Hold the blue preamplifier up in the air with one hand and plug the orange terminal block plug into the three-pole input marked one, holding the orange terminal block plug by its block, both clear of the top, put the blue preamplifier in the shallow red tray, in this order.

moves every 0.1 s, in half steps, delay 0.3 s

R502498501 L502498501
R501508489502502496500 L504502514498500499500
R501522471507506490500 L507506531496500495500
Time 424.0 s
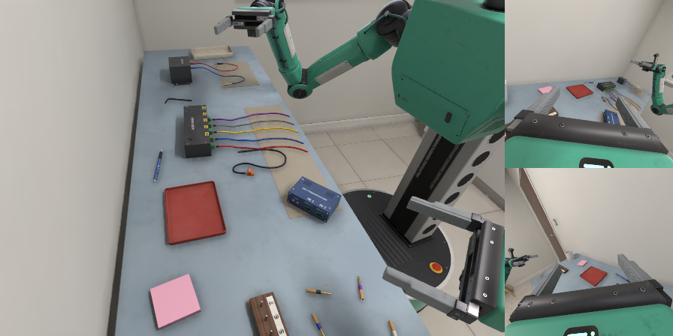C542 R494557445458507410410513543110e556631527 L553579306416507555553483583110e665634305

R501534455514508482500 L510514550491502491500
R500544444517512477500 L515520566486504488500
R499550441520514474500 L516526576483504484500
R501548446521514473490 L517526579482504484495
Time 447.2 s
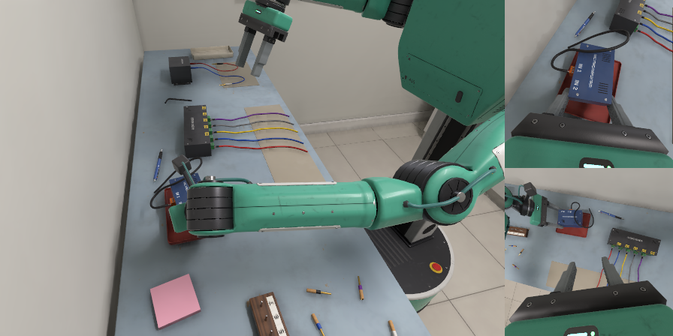C542 R501567406469592476442502581050e521537510 L474627352473577558591500542070e582584333

L510514503502496501500
L510516503504494502500
L509518500
R503498499 L504516500502498501500
R503498499 L504514500
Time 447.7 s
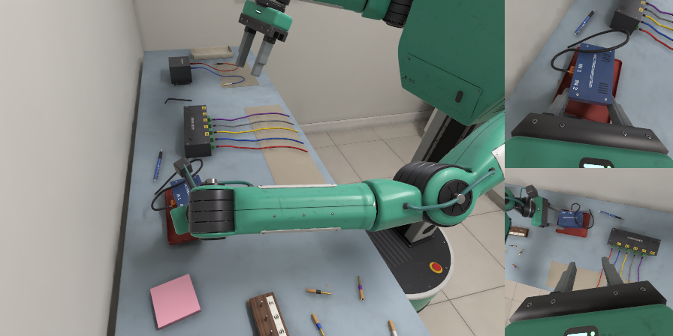C542 R501567406469592476442502581050e521537510 L475629352472576558590500543070e583586333

L504508502500500500512
hold
hold
hold
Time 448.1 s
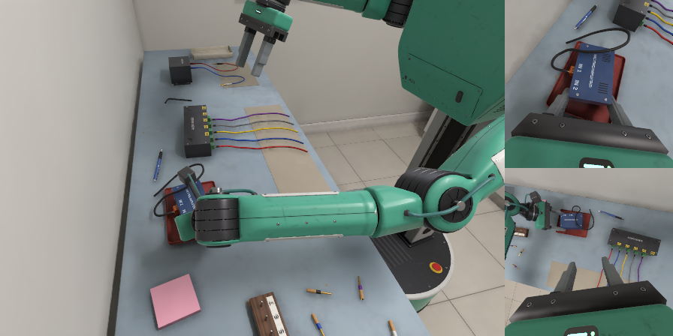C542 R501567406469592476442502581050e521537509 L475634352471576558589500545070e584589333

hold
hold
L505474494
L508450489
L512424481
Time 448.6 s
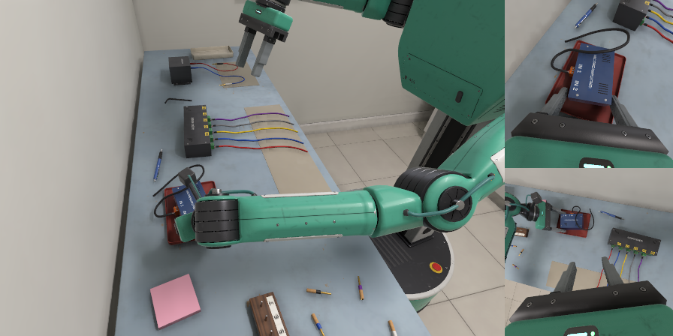C542 R501567406469592476442502581050e521537509 L475634352471576558590500545082e584589333

L517412477501500498518e504478480
L517412473
L516426474
L513444480
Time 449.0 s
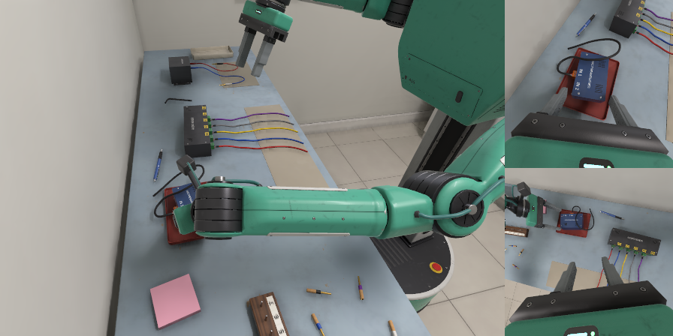C542 R501567406469592476442502581050e521537509 L477622349471576558589500545083e585587329

L511460488
L507478495
L504492497
hold
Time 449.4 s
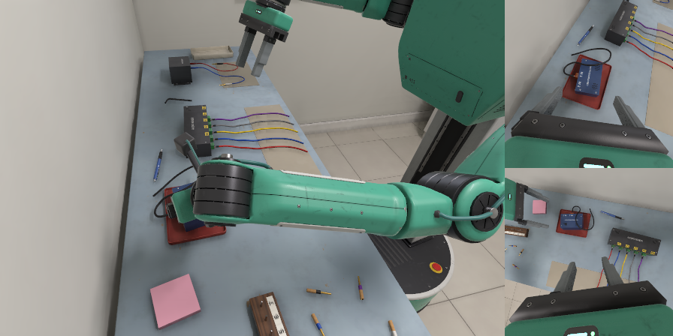C542 R501567406469592476442502581050e521537509 L479608344471576559589499545100e586583324

hold
hold
hold
hold
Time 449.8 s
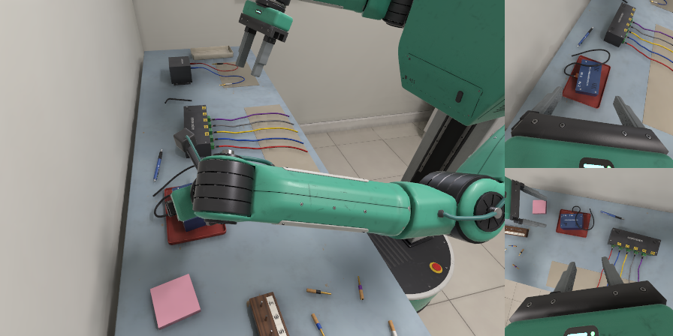C542 R501567406469592476442502581050e521537509 L479606344471576559589499545100e586582323

hold
hold
hold
hold
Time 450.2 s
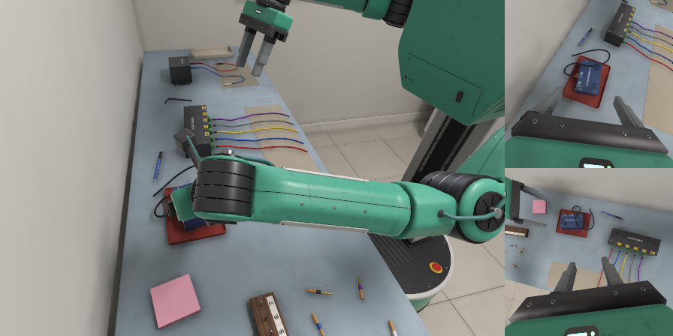C542 R501567406469592476442502581050e521537509 L479606344471576559589499545100e586582323

hold
hold
hold
hold
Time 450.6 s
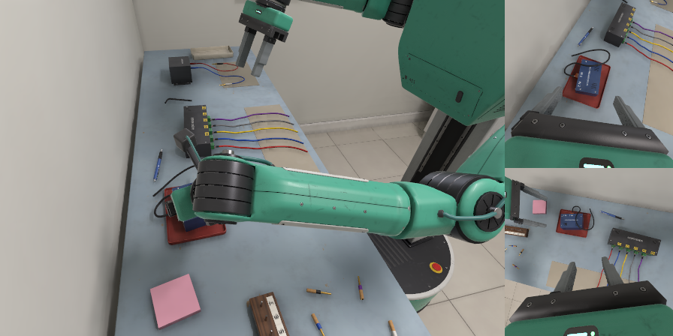C542 R501567406469592476442502581050e521537509 L479606344471576559589499545100e586582323

done
